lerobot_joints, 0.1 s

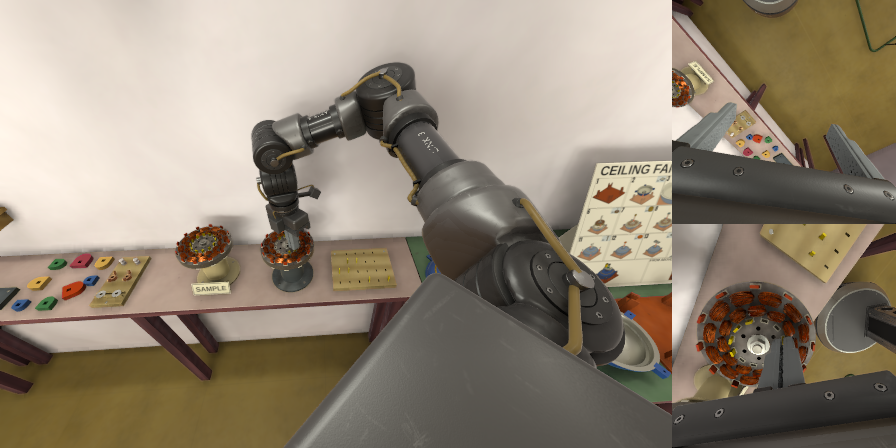R joints 104 39 -119 98 -71 11 55, 522 -323 172, -6 -1 -100, -100 -5 6, 2. L joints 138 11 -138 67 -82 56 130, 583 246 498, 0 0 -100, 0 100 0, 110. Torso joints 791. Base. Head -46 43. Camera 108 -60 692, 51 -53 -68, -72 -69 0
{"right_j1.pos": 103.7, "right_j2.pos": 38.6, "right_j3.pos": -118.5, "right_j4.pos": 98.1, "right_j5.pos": -71.1, "right_j6.pos": 10.5, "right_j7.pos": 55.2, "right_grip.pos": 2, "left_j1.pos": 138.5, "left_j2.pos": 10.5, "left_j3.pos": -137.5, "left_j4.pos": 67.1, "left_j5.pos": -81.8, "left_j6.pos": 56.3, "left_j7.pos": 129.7, "left_grip.pos": 100, "t1.pos": 790.5, "forward.pos": 0.0, "left.pos": 0.0, "turn_left.pos": 0.0, "pan.pos": -46.1, "tilt.pos": 43.1}

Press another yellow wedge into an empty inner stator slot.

{"right_j1.pos": 102.9, "right_j2.pos": 38.2, "right_j3.pos": -118.8, "right_j4.pos": 96.6, "right_j5.pos": -71.0, "right_j6.pos": 11.5, "right_j7.pos": 54.1, "right_grip.pos": 3, "left_j1.pos": 138.5, "left_j2.pos": 10.5, "left_j3.pos": -137.5, "left_j4.pos": 67.2, "left_j5.pos": -81.8, "left_j6.pos": 56.3, "left_j7.pos": 129.8, "left_grip.pos": 100, "t1.pos": 790.5, "forward.pos": 0.1, "left.pos": 0.0, "turn_left.pos": 0.0, "pan.pos": -46.0, "tilt.pos": 43.1}
